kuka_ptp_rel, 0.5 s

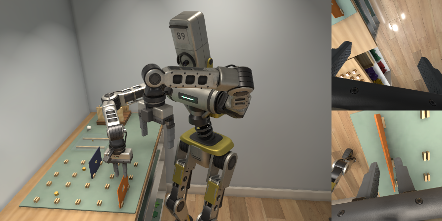R joints 83 22 -90 84 -96 87 25, 483 -71 139, 0 0 -100, 61 -79 0, 26. L joints 134 26 -121 67 -51 98 -147, 500 197 431, 0 0 -100, 0 100 0, 110. Torso joints 446. Base. Camera 994 746 860, -64 -65 -41, -70 71 -4

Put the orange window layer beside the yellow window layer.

R: PTP_REL {A1 -2.78, A2 -0.36, A3 -1.49, A4 -1.06, A5 -2.27, A6 -2.86, A7 -0.29}
L: PTP_REL {A1 0.03, A2 0.04, A3 0.00, A4 0.07, A5 0.00, A6 -0.02, A7 0.02}
